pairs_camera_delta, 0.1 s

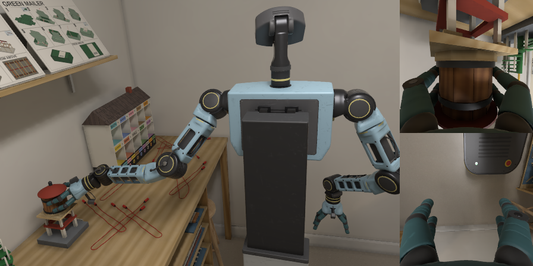R 583 416 1425, 9 93 36, -95 -4 32, 112, tips 19 -66 131, 19 66 131, -19 66 131, -19 -66 131. L -579 270 1286, -89 46 -2, 20 34 -92, 81, tips 18 47 131, 19 -50 132, -19 -52 132, -19 48 132. Base. Camera 1681, -8 -93 -36

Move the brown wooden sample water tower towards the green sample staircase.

R: position x=+1 y=+1 z=+0 rotation rx=+0.0 ry=+0.0 rz=+0.1 ring ring_x=+0 ring_y=+0 ring_z=+0 | L: position x=+2 y=+1 z=+0 rotation rx=+0.1 ry=-0.1 rz=+0.0 grip=-13 thumb thumb_x=+0 thumb_y=+1 thumb_z=+0 index index_x=+0 index_y=-1 index_z=+0 middle middle_x=+0 middle_y=-1 middle_z=+0 ring ring_x=+0 ring_y=+1 ring_z=+0 | base forward=+0 left=+0 turn_left=+0.0
